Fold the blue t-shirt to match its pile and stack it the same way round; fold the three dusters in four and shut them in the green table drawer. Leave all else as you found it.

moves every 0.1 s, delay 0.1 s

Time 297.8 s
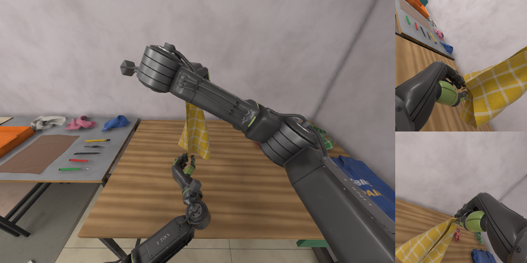C537 R497549365518587547530450581000t514546624i523555627m504544623r488547621l472549609e550552307 L494613356532500595595500468008t515465624i521444625m504440625r487443622l472441609e443631258 E500536

Lt500496500i500504500m500505500
Lt500496500i500504500m500505500r500504499l500505500
Lt500495500i500504500m500505500r500505499l500505500
Lt500494500i500505499m500505500
Lt500493499i500506498m500505500r500502500
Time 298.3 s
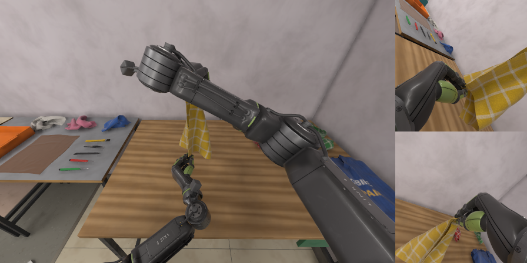C537 R497549365518587547530450581000t514546624i523555627m504544623r488547621l472549609e550552307 L494613356532500595595500468000t515461625i521448626m504448625r487451621l472449610e443631258 E500536

Lt500492499
Lt501488496i499507498m500502499
Lt504473488i497515494m501506496
Lt506460477i496523488m501510493
Lt507458475i498526487m501511493
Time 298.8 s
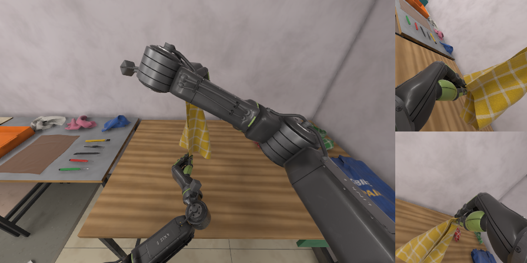C537 R497549365518587547530450581000t514546624i523555627m504544623r488547621l472549609e550552307 L494613356532500595595500468000t513458625i520449626m504452625r487453621l473451609e443631258 E500536

hold
Li497525487
Lt507461476
hold
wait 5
R504502498500499501500 L495499500498501501500
